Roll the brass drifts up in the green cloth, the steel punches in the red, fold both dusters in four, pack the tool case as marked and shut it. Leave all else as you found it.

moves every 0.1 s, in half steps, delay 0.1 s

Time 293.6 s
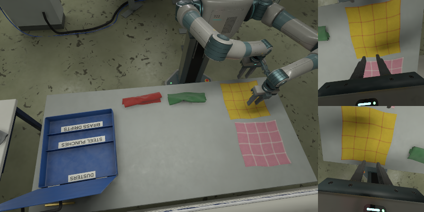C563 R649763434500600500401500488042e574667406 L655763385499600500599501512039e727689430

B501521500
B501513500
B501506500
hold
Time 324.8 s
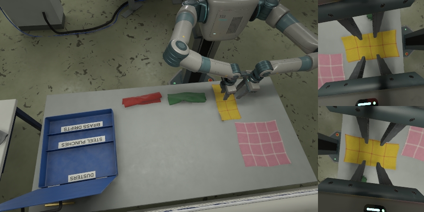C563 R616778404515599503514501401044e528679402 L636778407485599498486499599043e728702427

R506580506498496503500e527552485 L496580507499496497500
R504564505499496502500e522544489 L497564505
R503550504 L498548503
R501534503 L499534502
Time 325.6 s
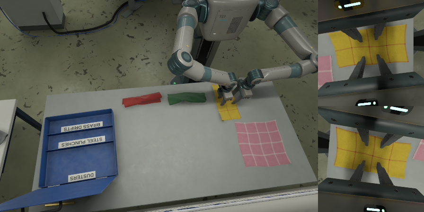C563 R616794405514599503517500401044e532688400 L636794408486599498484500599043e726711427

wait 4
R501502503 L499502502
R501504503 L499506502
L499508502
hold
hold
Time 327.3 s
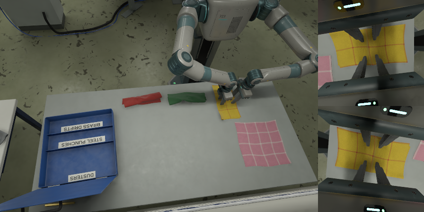C563 R617794405514599502517500401027e532688400 L636794408486599498484500599027e726711426

R499504502500500500495 L501504503500500500495
hold
R499504502500500500493 L501506503500500500494
hold
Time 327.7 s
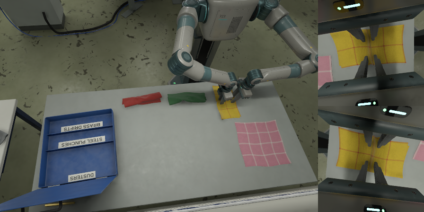C563 R617794405514599502517500401016e532688400 L636794408486599498484500599017e726711426

R499504502500500500495 L499506502500500500494
hold
R499506502500500500496 L499504502500500500496
hold
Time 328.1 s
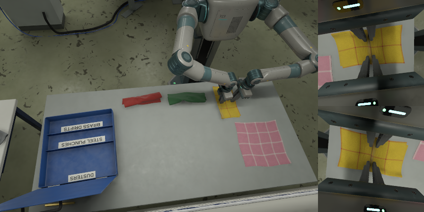C563 R617794405514599502517500401005e532688400 L635794408486599497484500599006e726712426

R499504502500500500495 L501506503
hold
hold
R499506502
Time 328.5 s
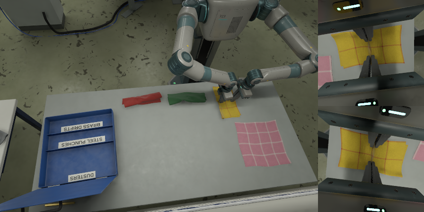C563 R617794405514599502517500401002e532688400 L635794408486599497484500599006e726712426

hold
hold
R499504502
hold
hold
R499506502
hold
hold
R499504502
hold
hold
R499506502
hold
hold
R499504502
hold
hold
R499506502
hold
hold
R499504502
hold
hold
R499506502
hold
hold
hold
R498504503
hold
hold
R499506502
hold
hold
hold
R499504502
hold
hold
R499506502
hold
hold
hold
hold
R499504502
hold
hold
R499506502
hold
hold
hold
R499504502
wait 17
L499498502
hold
hold
L500500500500500500495
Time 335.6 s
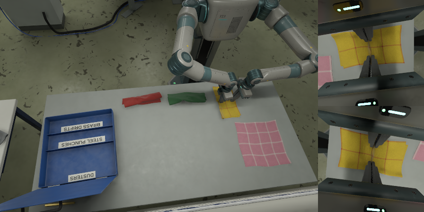C563 R617794405514599502517500401002e532689400 L635794408486599498484500599005e726711426

L499498502
hold
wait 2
L501500503500500500510
L501500503500500500508
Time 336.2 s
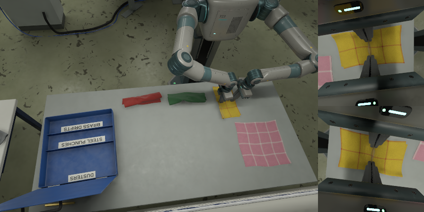C563 R617794405514599502517500401002e532688400 L635794408486599497484500599005e726711426

hold
L499500502500500500497
hold
L500500500500500500505
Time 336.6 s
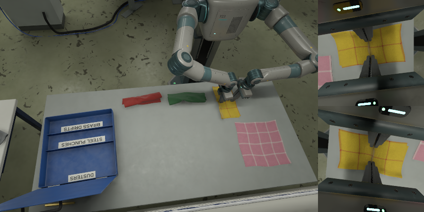C563 R617794405514599502517500401002e532688400 L635794408486599498484500599005e726712426

hold
hold
L499498502500500500490
hold
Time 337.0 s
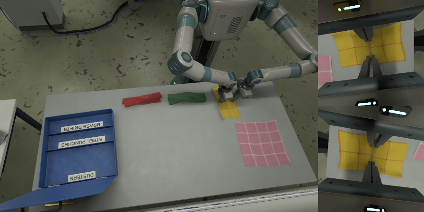C563 R617794405514599502517500401002e532688400 L635794408486599498484500599010e726712426

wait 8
L499500502
hold
hold
R498498503 L500498500
R498490503 L500494500
R499480502 L500484500
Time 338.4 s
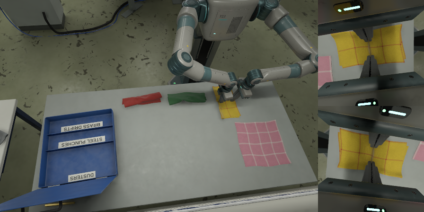C563 R617794405514599502517500401002e532688400 L635794408486599498484500599002e726711426

R499468502 L499472502
R499460502 L501462503
R501456503 L501458503
R501456503 L499456502
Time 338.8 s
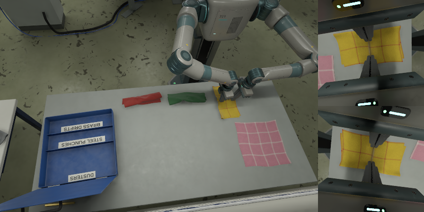C563 R617789405514599502517500401002e531685400 L635790408486599498484500599002e727709426

R501458503 L499458502
R499464502 L499464502
R499472502 L499472502
R499482502
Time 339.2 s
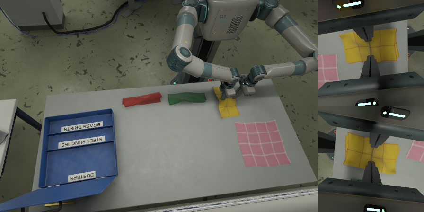C563 R617784405514599502517500401002e530682401 L635784408486599498484500599002e727705426

hold
hold
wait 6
R498506503 L503504504
R498512503 L503508504500500500518
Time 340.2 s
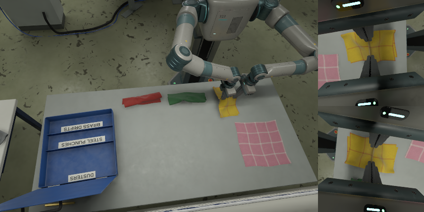C563 R617783405514599502517500401002e530681401 L635783408486599498484500599002e727705426

R498518503 L504516505
R499520502 L502520505500500500526
R499520502e506512497 L500520504
R499518502 L500518504
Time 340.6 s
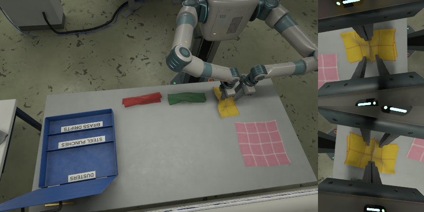C563 R617785405514599502517500401002e530683401 L636786408486599498484500599040e727707427

R499516502 L498518503
R499516502 L500520504
R499516502 L500522504
R499514502 L501524503
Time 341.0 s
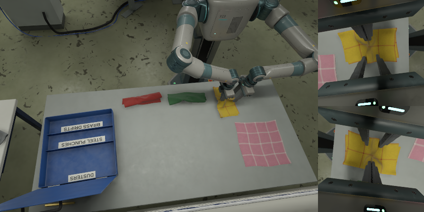C563 R616788405514599502517500401002e531685401 L636789408486599498484500599040e727709427

R499514502 L501524503
R499514502 L499522502
R501514503 L499518502
R501510503 L499516502
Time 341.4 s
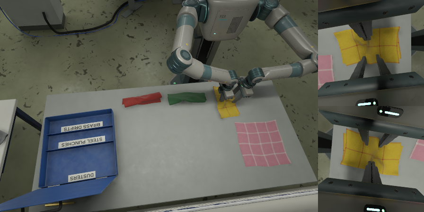C563 R616791405514599502517500401002e531686400 L636792408486599498484500599040e727711427

R501506503
R499502502500500500500
hold
L499498502500500500492
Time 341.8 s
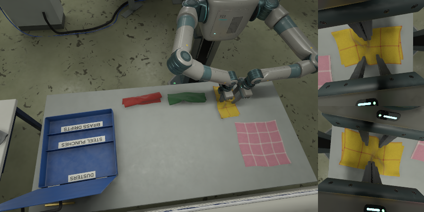C563 R617792405514599502517500401002e531687400 L636794408486599498484500599040e727712427

hold
L499500502
hold
L499500502500500500490
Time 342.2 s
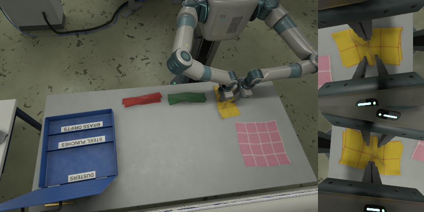C563 R616792405514599502517500401002e531687400 L636794408486599498484500599032e727712427

hold
L499500502498500499493
hold
L501498503500500500493
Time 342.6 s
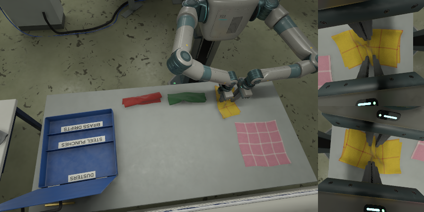C563 R616792405514599502517500401002e531687400 L636794408486599498484500599015e726712427

L501498503500500500493
hold
hold
hold
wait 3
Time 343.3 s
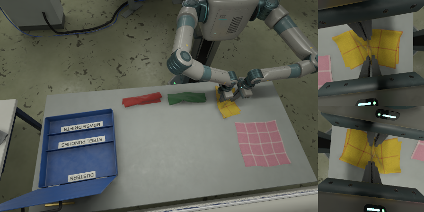C563 R616792405514599502517500401002e531687400 L636794408486599498484500599007e727712427

L499500502
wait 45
R501492503 L499494502
R501486503499500502500 L499488502499500502500
R501476503 L499478502
R501468503500500504500 L499470502500500504500e508480502
R499464502500500504500 L501466503500500504500
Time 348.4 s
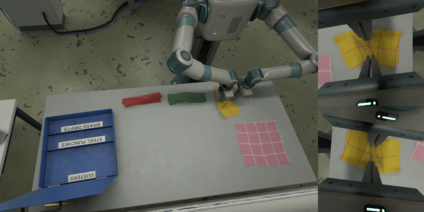C563 R617790405513599502517500401002e532685400 L636793408486599498484500599007e727711427

R499460502500500504500 L501464503500500504500
R499456502500500504500 L501460503500500504500
R501450503500500504500e513460505 L499454502499500506500
R501446503499500506500e509460505 L499448502
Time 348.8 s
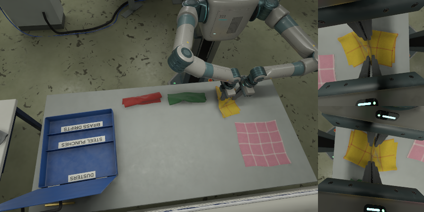C563 R617784405511599502517500401002e532681401 L636787408483599497484500599007e729707428

R501442503499500506500e510458506 L499446502499500506500
R501442503499500506500e508462507 L499444502
R499440502e507460508 L498444503500500504500
R499442502500500504500 L498444503500500504500
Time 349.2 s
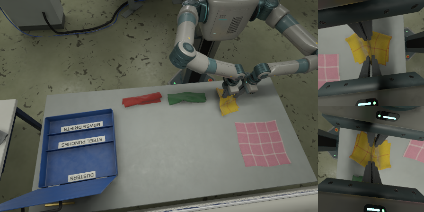C563 R617776405508600501517500401002e534674402 L636779408481598497484500599007e731703429

R499440502500500504500 L499442502499500506500
R499440502501500507500 L499442502499500506500
R499440502 L499444502
R499440502499500506500 L499444502500500504500
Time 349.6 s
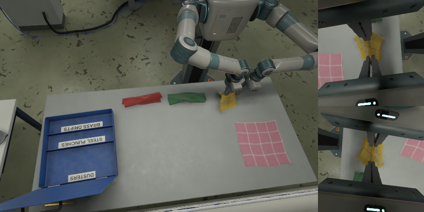C563 R617767405505600501517500401002e534668403 L636771408478597496484500599007e733699430

R499442502500500504500 L498446503500500504500
R499448502500500504500 L496452503500500504500
R499460502 L498462503500500504500
R501474503 L499476502
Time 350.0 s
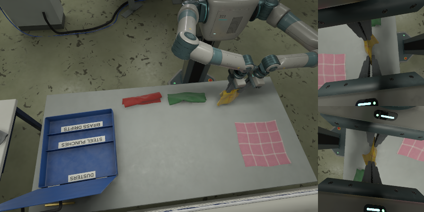C563 R617759405503600501516501401002e535663405 L636763408475597496484500599007e734695431

R501486503499500502500
hold
L499496502
hold
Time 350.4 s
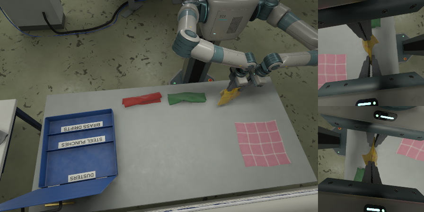C563 R617756405502600501516501401002e535662405 L636761408474597496484499599007e735695431

hold
hold
hold
hold
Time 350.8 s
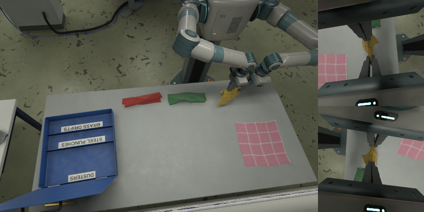C563 R617756405502600501516501401002e535662405 L636761408474597496484499599007e735695431

hold
hold
hold
hold
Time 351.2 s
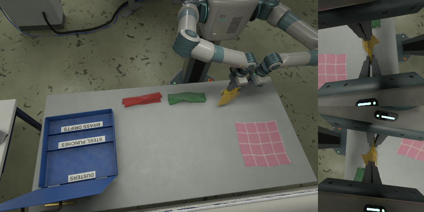C563 R617756405502600501516501401002e535662405 L636761408474597496484499599007e735695431

hold
hold
hold
hold
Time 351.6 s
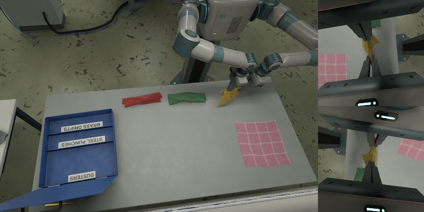C563 R617756405502600501516501401002e535662405 L636761408474597496484499599007e735695431

B501500500
B507499500
B518496500
B531494501
B540492501
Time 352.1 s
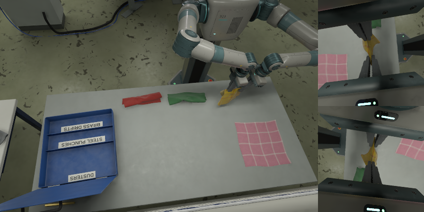C563 R617756401502600500516500401002e535662399 L635760405474597496484500599007e734695425

B546491501
B547490501
B544491501
B536493501
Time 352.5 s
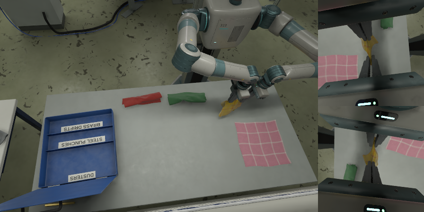C563 R615757380502600502517501401002e533662379 L634761384474597497483499599007e733695406

B526495501
B513497500
hold
hold
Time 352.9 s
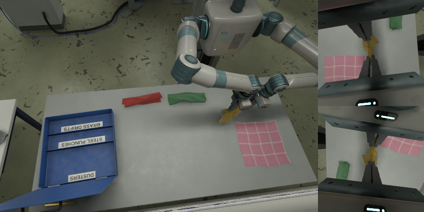C563 R615757371502600501517501401002e533662372 L633761375474597497483499599007e733695399

hold
hold
R498502495
hold
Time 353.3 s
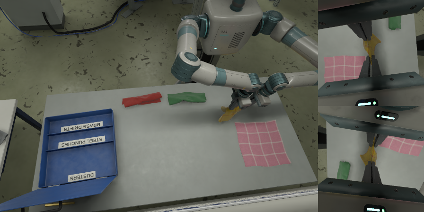C563 R615756373502600501517501401002e533662372 L633761376474597496483499599007e733695399

hold
hold
hold
hold
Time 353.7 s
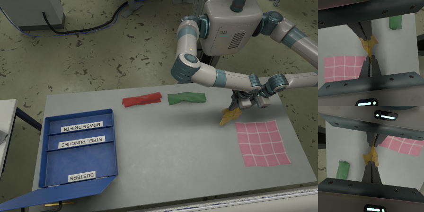C563 R614756372502600501517501401002e533662372 L633761376474597496483499599007e733695399

hold
hold
hold
R490498490498500499500 L490498490498500499500
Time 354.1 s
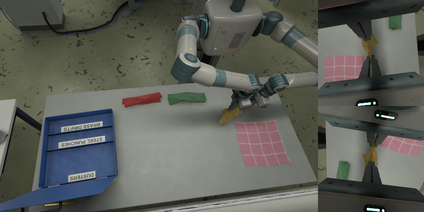C563 R615756372502600501517501401002e533662372 L633761376474597496483499599007e733695399

R480496478494500499500 L480496475494500499500
R467496456491500500500 L465496455491500500500
R454494442488500498500 L456494439488500498500
R447494431487500499500 L449494431488500498500
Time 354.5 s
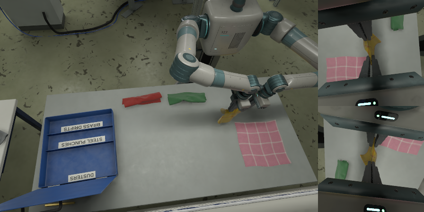C563 R612756368502600499517498401002e529662373 L631761372475597494483502599007e728695396

R444494428485500498500 L446494424485500498500
R445494426485500498500e449502513 L444494423485500498500
R445494426485500498500 L446494424485500498500
R445492426485500498500 L446494424485500498500
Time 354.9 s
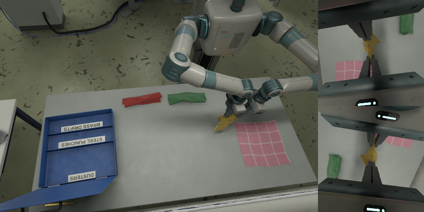C563 R604755357503600492517491402002e520663375 L622760360476596487484509598007e719694391

R445492426485500498500 L447494422485500498500
R447494422485500498500 L448494421483500497500
R450498422485500498500 L450496422483500497500e437494474
R455500425485500498500e468512508 L456498423483500497500
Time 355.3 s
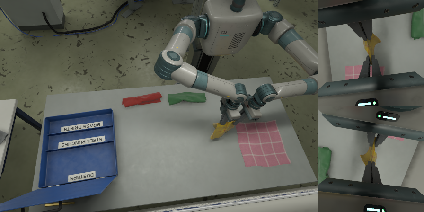C563 R595755345504599484517484403002e513664377 L614760348477595480484516597007e710694386

R459500429483500497500 L460500425485500498500
R463500431483500497500 L466502426485500498500
R466504430484500500500 L468504427484500500500
R467506429485500498500 L468504427484500500500
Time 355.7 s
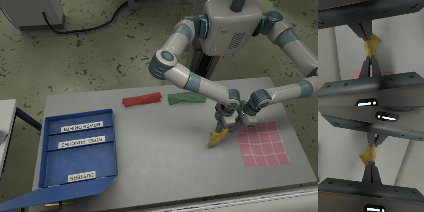C563 R589755334505597477517476404002e508666378 L608760336478594473484524596007e702693384

R468506427485500498500 L469506425484500500500
R468506427485500498500 L469506425485500498500
R469506428485500498500e491518500 L470506426485500498500
R469506428485500498500e494516499 L470506426485500498500
